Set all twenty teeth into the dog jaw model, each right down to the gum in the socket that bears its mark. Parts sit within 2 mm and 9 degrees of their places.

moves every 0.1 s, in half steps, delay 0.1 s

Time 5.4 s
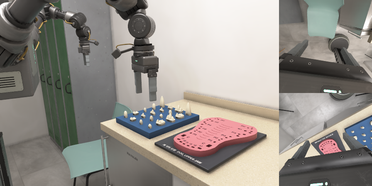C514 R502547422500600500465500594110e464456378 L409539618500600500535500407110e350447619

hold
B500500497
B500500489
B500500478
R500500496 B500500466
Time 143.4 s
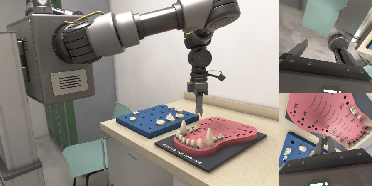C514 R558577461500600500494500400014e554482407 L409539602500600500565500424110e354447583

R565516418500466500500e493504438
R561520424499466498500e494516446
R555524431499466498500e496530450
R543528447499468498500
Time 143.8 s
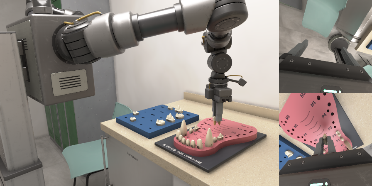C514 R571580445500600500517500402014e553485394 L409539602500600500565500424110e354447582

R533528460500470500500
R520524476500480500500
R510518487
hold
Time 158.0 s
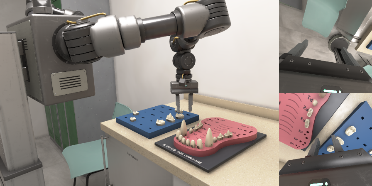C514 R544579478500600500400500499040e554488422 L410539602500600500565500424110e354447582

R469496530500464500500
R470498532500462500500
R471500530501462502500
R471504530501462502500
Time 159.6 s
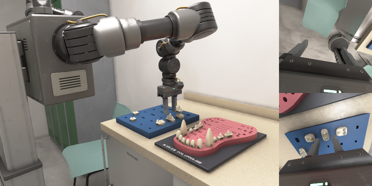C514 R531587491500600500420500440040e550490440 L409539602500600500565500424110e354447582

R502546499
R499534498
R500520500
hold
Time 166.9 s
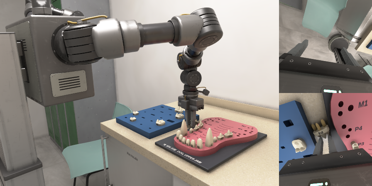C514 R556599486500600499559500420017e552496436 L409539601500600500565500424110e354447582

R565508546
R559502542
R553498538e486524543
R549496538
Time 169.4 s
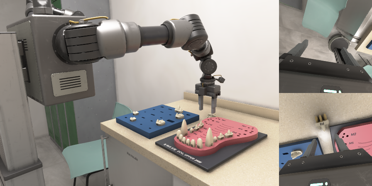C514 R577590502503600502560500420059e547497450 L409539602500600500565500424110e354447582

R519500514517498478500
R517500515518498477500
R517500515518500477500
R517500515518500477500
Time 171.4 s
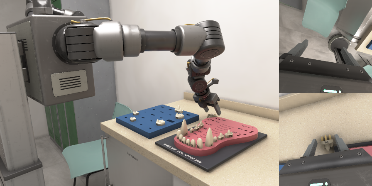C514 R587596510547579538562501422059e553506430 L409539602500600500565500424110e354447582

R500530500
R500520500
R500514500
R500506500
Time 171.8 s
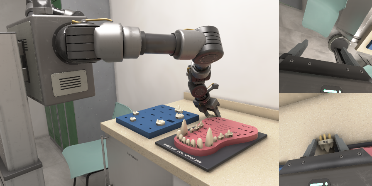C514 R587600510547579538562500422059e553509431 L409539602500600500565500424110e354447582

hold
hold
R500500500499500498460
R500500500499500498460
R500500500500500500460
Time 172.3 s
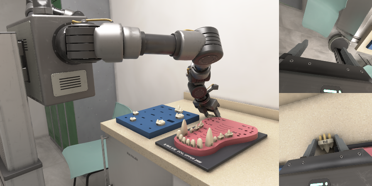C514 R587601510548579538562500422059e553510432 L409539602500600500565500424110e354447582

hold
R500500500500500500460
R500498500500500500490
R499498498500500500490
R500498500500500500490
R500500500
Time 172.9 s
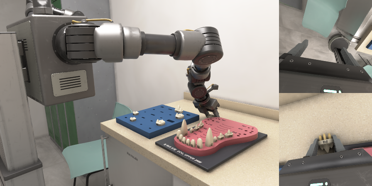C514 R587601510548579538562500422047e553510432 L409539602500600500565500424110e354447582

Re500492504
hold
hold
hold
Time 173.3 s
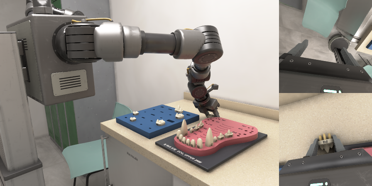C514 R587601510548579538562500422047e553509432 L409539602500600500565500424110e354447582

hold
R500492500
R500482500
R500470500
R499462498501500502500
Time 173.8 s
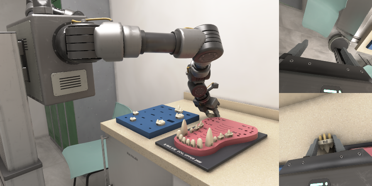C514 R588599510548579538562500422047e553508432 L409539602500600500565500424110e354447582

R498464496505504507500
R498472494510508513500
R496480491513512521500
R498480486515516524500
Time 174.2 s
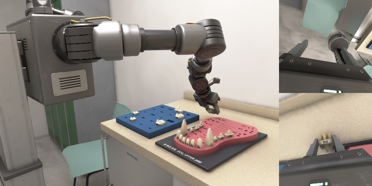C514 R587592509543581540558509419047e554504427 L409539602500600500565500424110e354447582

R497484484514516527500
R499486481514516529500
R496488480514518529500
R497490477514518529500
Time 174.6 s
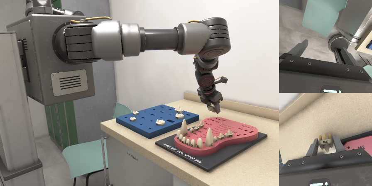C514 R587589506533584543546526415047e555504422 L409539602500600500565500424110e354447582

R497492477512518529500
R498494479512518529500
R495494478511518530500
R495494478511518530500
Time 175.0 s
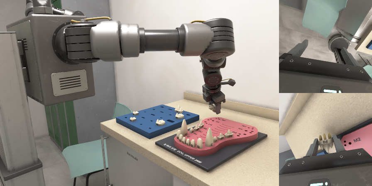C514 R586588502522585547528541413047e555504414 L409539602500600500565500424110e354447582

R497494477511518532500
R496496476509518531500
R496496476509518531500
R497496477507516532500
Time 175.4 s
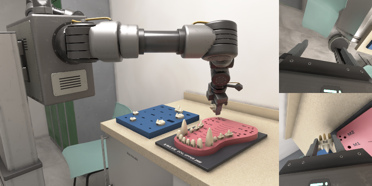C514 R585587497509585551507551414047e556506408 L409539602500600500565500424110e354447582

R497496477507516532500
R497496477507518532500
R496496476505518533500
R496496476505518533500
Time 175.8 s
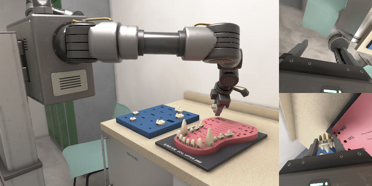C514 R585586493497584555485554417047e555508404 L409539602500600500565500424110e354447582

R497496477502516532500
R497498477502516532500
R497498477503516533500
R496498476501516534500
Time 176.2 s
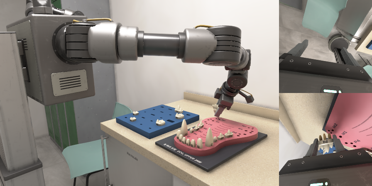C514 R584585488485580558463549421047e555509402 L409539602500600500565500424110e354447582

R496498476501516532500
R496498476501516532500
R497498477499516533500
R497498477499514533500
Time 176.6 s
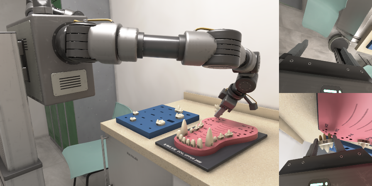C514 R584585483473575560444539427047e555512401 L409539602500600500565500424110e354447582

R497498477497514534500
R496500476497514534500
R496502476497514534500
R497502477496512532500e499504524
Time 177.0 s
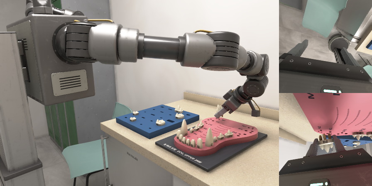C514 R583585478462569562429522433047e555513404 L409539602500600500565500424110e354447582

R497502477495512530500e501504523
R497502477496510528500e502506525
R499506481497508523500e500508526
R500508485496506517500
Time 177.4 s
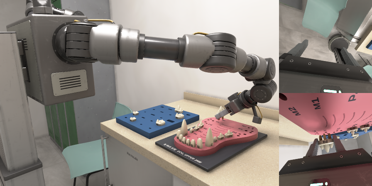C514 R583585474454562564421505438047e555514408 L409539602500600500565500424110e354447582

R499506492498502510500
hold
hold
hold
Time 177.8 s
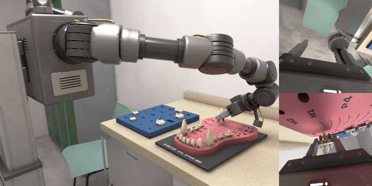C514 R582586472451560564420500440047e555516412 L409539602500600500565500424110e354447582

R502500499
R502502499
R502510499
R499516498
R499516498
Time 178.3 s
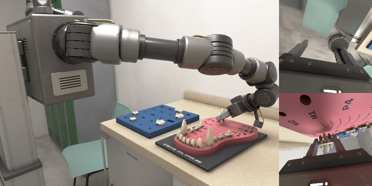C514 R583588472451560564420500439047e554517413 L409539602500600500565500424110e354447582

R499510498
R500504500
hold
R500500500
hold
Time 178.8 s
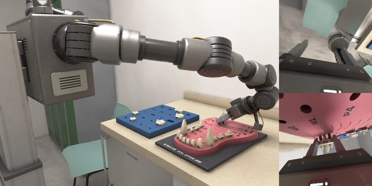C514 R583590472451560564420500439047e554518413 L409539602500600500565500424110e354447582

hold
R500500500500500500510
R500500500500500500509
hold
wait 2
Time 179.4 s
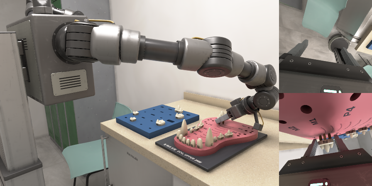C514 R583590472451560564420500439056e554518413 L409539602500600500565500424110e354447582

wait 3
R500488500
R500474500
R500458500
R499450498
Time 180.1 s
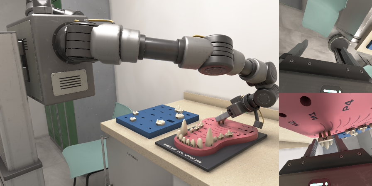C514 R583586472451560564420500440056e554516412 L410539602500600500565500424110e354447582

R499464498
R499484498
hold
hold
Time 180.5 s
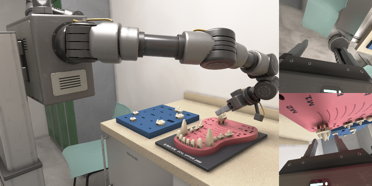C514 R583580472451560564420500440056e555512409 L409539602500600500565500424110e354447582

hold
R500498500500496494481
R499496503500490485500
R499496503501486476500
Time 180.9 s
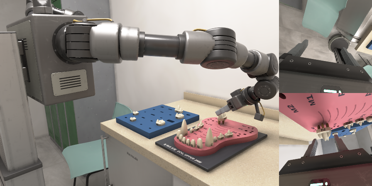C514 R583580472452562562422503437051e555510409 L409539602500600500565500424110e354447582

R500498500499482472500
R501496497499480472500
R500496500498478470500
R500496500498476470500
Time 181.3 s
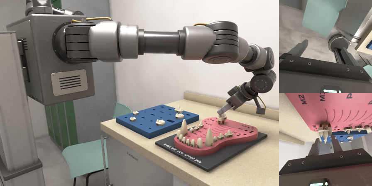C514 R583580472456570557432515429037e555507406 L409539602500600500565500424110e354447582

R500496500496476471500
R501496497496476471500
R501496497496474471500
R501496497497474473500
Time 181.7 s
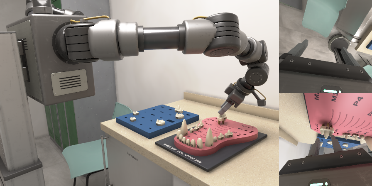C514 R583579472463579549449527418037e555502405 L409539602500600500565500424110e354447582

R500496500495474474500
R500498500494472474500
R500496500494472474500
R502496499494472476500
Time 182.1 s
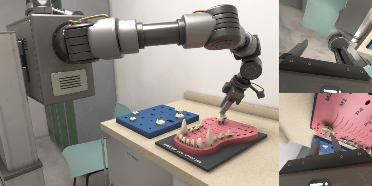C514 R583579472470587540471531409037e555497406 L409539602500600500565500424110e354447582

R499496498492470477500
R501496497492470477500
R502494499491470478500
R500494500491470480500
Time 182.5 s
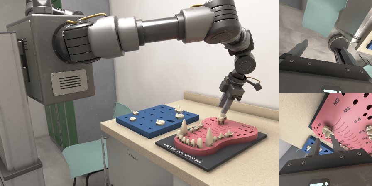C514 R583578471477593530496530405037e555492408 L409539602500600500565500424110e354447582

R500494500491470480500
R501496497490468481500
R502494499488468481500e498488525
R500494500489468483500
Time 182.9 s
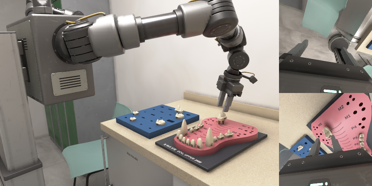C514 R584576471486597518523521405037e554487414 L409539602500600500565500424110e354447582

R500496500489468483500
R501496497487468484500
R500494500487468486500e498496525
R498496501486470488500
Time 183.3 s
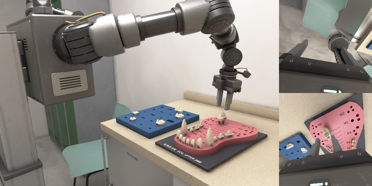C514 R584575471494600508546510412037e554485418 L409539602500600500565500424110e354447582

R500498500487474490500
R500500500490480491500
R500504500493484494500
hold
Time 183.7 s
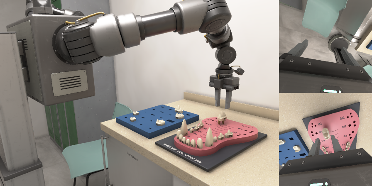C514 R584575471499600500558501419037e553484422 L409539602500600500565500424110e354447582

hold
R500500500499500498500
hold
R500500500500500500500
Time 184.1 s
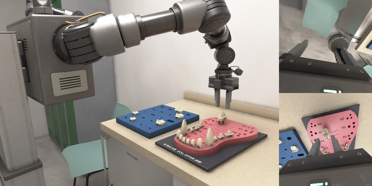C514 R584576471501600499560499420037e553484423 L409539602500600500565500424110e354447582

R499504498
R498510496
R498516496500498500500
R499524498
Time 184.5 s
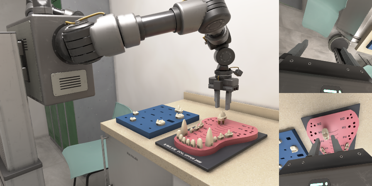C514 R583577471500600499560499420037e553484423 L409539602500600500565500424110e354447582

R500532500
R500534500
R500532500
R500530500e505530496
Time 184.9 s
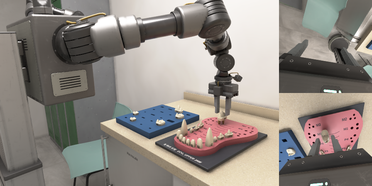C514 R583583471500600499561499421037e554488423 L409539602500600500565500424110e354447582

R500526500
R501522497
R502512499
R500506500
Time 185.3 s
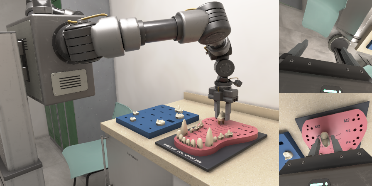C514 R584588471500600499561499421037e554493423 L410539602500600500565500424110e354447582

hold
R498500501500500500463
hold
hold
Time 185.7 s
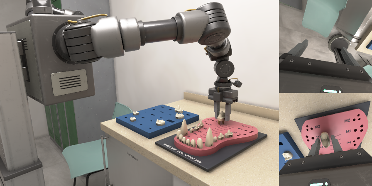C514 R584589471500600499561499421034e554493424 L409539602500600500565500424110e354447582

hold
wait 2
R500490500
R500478500
R500462500
